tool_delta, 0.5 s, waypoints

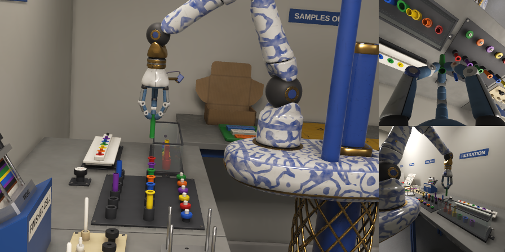R -91 317 1608, 0 100 0, 5 0 -100, 10, tips 0 -12 146, 12 7 146, -12 6 146. Base. Camera 512, 2 21 98, 100 -7 0

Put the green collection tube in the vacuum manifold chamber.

R539363514500501500490t500512494i485491491m515491491 B500500500
